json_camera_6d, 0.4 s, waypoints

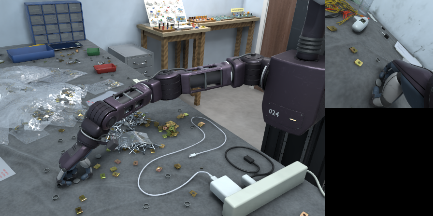R -234 205 729, -1 89 45, -84 24 -49, 15, tips 14 20 90, 14 58 91, 6 37 62, -8 34 56, -18 33 50. Base. Camera 512, 1 -89 -45
{"arm": {"position": [-0.234, 0.205, 0.729], "rotation": [0.547, 0.384, -0.744, -0.837, 0.242, -0.490], "gripper": 0.015, "thumb": [0.014, 0.020, 0.090], "index": [0.014, 0.058, 0.091], "middle": [0.006, 0.037, 0.062], "ring": [-0.008, 0.034, 0.056], "little": [-0.018, 0.033, 0.050]}, "base": [0.000, 0.000, 0.000]}

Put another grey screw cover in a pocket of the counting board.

{"arm": {"position": [-0.234, 0.205, 0.729], "rotation": [0.545, 0.388, -0.743, -0.838, 0.248, -0.485], "gripper": 0.008, "thumb": [0.014, 0.025, 0.090], "index": [0.014, 0.053, 0.091], "middle": [0.006, 0.037, 0.062], "ring": [-0.008, 0.034, 0.056], "little": [-0.017, 0.033, 0.050]}, "base": [0.000, 0.001, 0.000]}
